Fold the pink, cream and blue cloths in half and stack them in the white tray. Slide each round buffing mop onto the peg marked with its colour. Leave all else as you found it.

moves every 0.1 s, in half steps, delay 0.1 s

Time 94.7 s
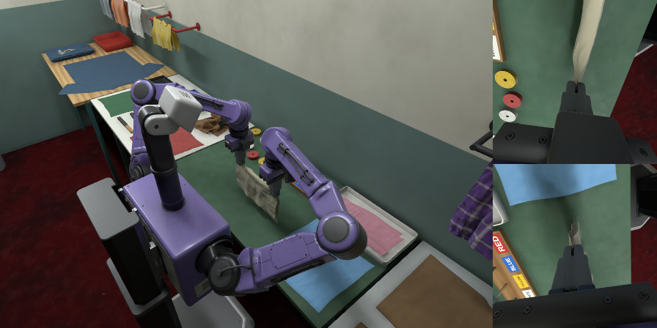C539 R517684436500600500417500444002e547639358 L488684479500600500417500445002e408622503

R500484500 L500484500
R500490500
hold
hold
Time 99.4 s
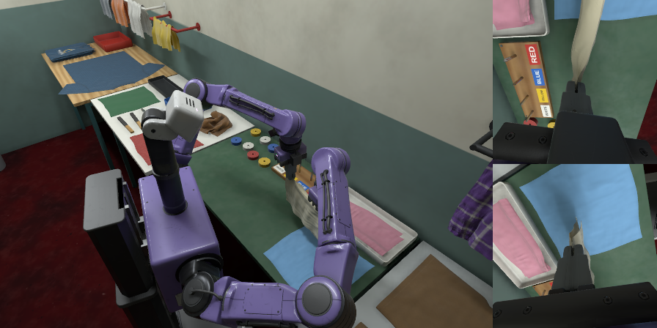C539 R554677403508600504409509461002e532644322 L534677450508600504408509461002e456618492

R633490503508482481500 L604490490510482481500
R634490509508482481500e523534528 L604490496510482479500e557512449
R633492515510484481500e526536537 L605492500510482481500
R631494521510484481500e525538541 L605494506510482481500
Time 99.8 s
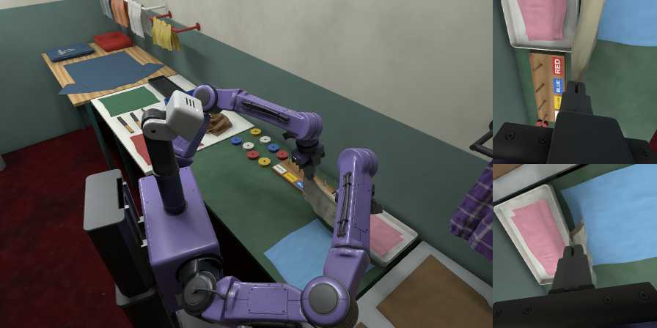C539 R574676403517598509414519453002e535648324 L549676449516598510414519453002e465618483

R632498527512484481500e524534550 L606498512510484481500
R629500534512484481500e520530556 L605500518512484481500
R625502538512484481500e519528564 L603502522512486481500
R615504539510488483500e514524567 L600504529512488483500
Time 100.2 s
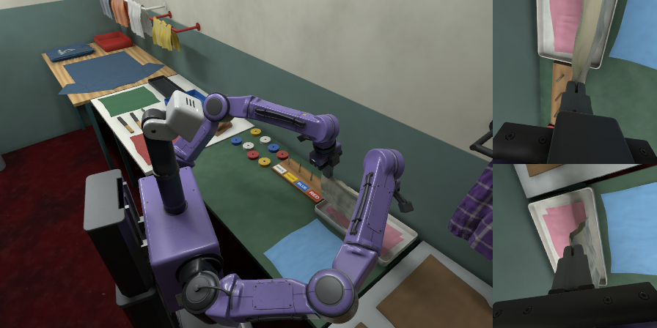C539 R594675407524596516420529447002e538654332 L565675450524596517420529447002e474622476

R607508538510494483500e512520567 L596508533510492485500
R595512538510498485500e507516564 L591512536510496485500
R585516539510500485500e505514562 L583516537508500485500
R573518538508500485500e500514554 L573520536509500487500
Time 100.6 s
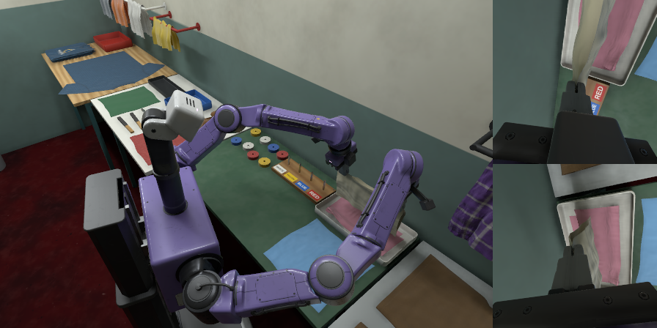C539 R610677413530593522425537446002e541657342 L580677455530593523425538445002e483629470

R564522535509500487500 L564524535509500487500
R554524532507500489500 L554526532509500489500
R546528529507500489500 L546530529507500491500
R535528524 L535530524505500493500
